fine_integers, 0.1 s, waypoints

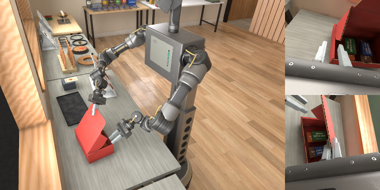R 564 -89 241, 51 57 -64, 79 -1 61, 2. L 528 84 142, 85 -5 -53, -7 -100 -2, 30. Base. Camera 885 945 1125, -45 -68 -57, -84 54 3
56448,-8900,24134,17750,21888,13096,241,52841,8358,14222,27235,-1117,15169,3021,0,0,0

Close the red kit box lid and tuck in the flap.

56460,-8848,24131,17748,21829,13099,23,54119,11094,14194,27459,-2646,13764,7021,89,-2,-10
